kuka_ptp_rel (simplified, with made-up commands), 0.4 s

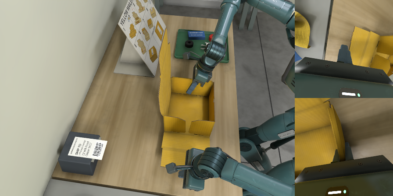R joints 107 24 -119 107 -104 55 90, 485 -51 25, 36 13 -93, 1 -99 -13, 9. L joints 88 79 -90 101 -80 64 22, 479 376 65, 32 -30 -90, 1 -95 32, 0. Torso joints 290. Base. Camera 504 871 909, 12 -69 -72, -99 -17 0

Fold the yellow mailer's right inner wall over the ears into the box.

R: PTP_REL {A1 -0.04, A2 -0.06, A3 -0.02, A4 -0.04, A5 -0.05, A6 -0.01, A7 0.04}
R: GRIP(0.0)
L: PTP_REL {A1 0.34, A2 -2.18, A3 -5.32, A4 -2.59, A5 2.20, A6 -3.04, A7 -1.62}
L: GRIP(0.2)
